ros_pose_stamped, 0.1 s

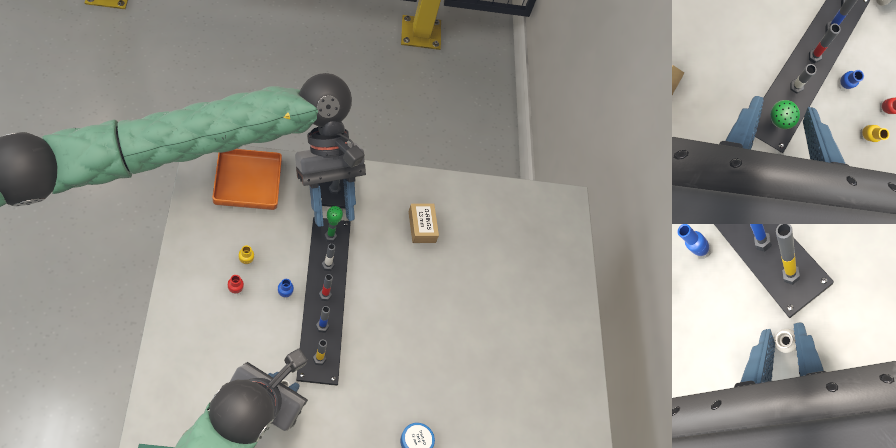R 944 163 35, 34 48 -81, 82 -58 0, 23. L 1041 455 81, 12 -58 -80, -98 -21 1, 46. Camera 858 -326 1350, 12 51 -85, 99 -7 10
right_pose: {position: {x: 0.9439, y: 0.1632, z: 0.0352}, orientation: {x: -0.844, y: -0.438, z: -0.275, w: 0.143}}
right_gripper: {position: 0.0230}
left_pose: {position: {x: 1.0408, y: 0.4545, z: 0.0806}, orientation: {x: 0.739, y: -0.596, z: 0.241, w: 0.200}}
left_gripper: {position: 0.0460}

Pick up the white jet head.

right_pose: {position: {x: 0.9439, y: 0.1632, z: 0.0359}, orientation: {x: -0.844, y: -0.438, z: -0.274, w: 0.143}}
right_gripper: {position: 0.0000}
left_pose: {position: {x: 1.0408, y: 0.4546, z: 0.0815}, orientation: {x: 0.739, y: -0.597, z: 0.240, w: 0.199}}
